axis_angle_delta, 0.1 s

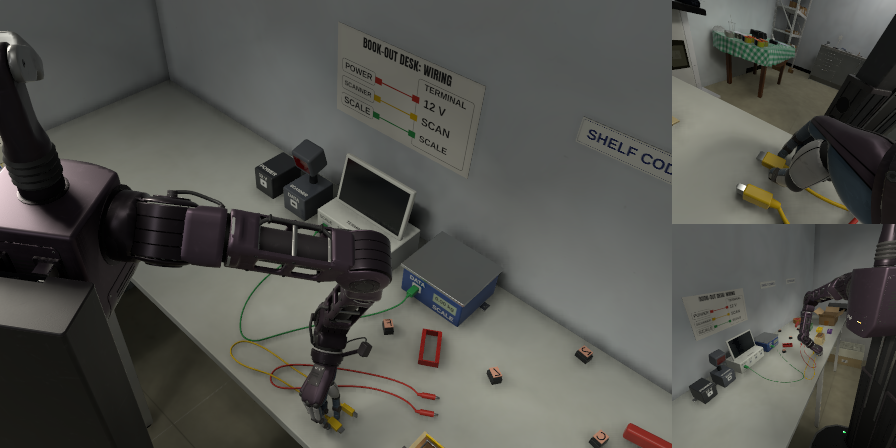R 94 -409 13, -22 -35 -91, -85 53 0, 6, tips 13 26 105, 13 53 105, 5 36 63, -8 33 56, -17 32 50. Base. Camera -549 -509 1139, 73 11 -68, 16 -99 1

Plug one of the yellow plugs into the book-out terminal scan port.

position: -0.1 0.0 0.0; rotation: -0.93 0.36 -0.01 0.1; gripper: 0.2; thumb: -0.1 0.2 0.0; index: -0.1 -0.2 -0.1; middle: 0.0 0.0 0.0; ring: 0.0 0.0 0.0; little: 0.0 0.0 -0.1
base: 0.0 0.0 0.0
